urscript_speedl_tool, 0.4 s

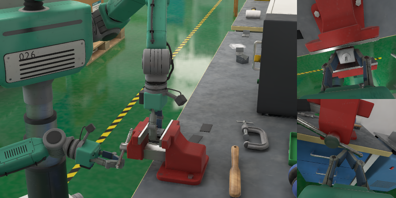R -93 718 1271, 94 18 -29, -29 0 -96, 0. L 14 618 1277, -1 100 -3, -29 -3 -96, 42. Camera 728, 0 37 93, 100 1 0

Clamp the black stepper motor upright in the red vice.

speedl(in_tool([0.000, 0.001, -0.001, 0.00, 0.00, 0.00]), a=5) # right
rq_move(255) # right
speedl(in_tool([-0.001, 0.002, 0.038, 0.03, 0.00, 0.01]), a=5) # left
rq_move(107) # left
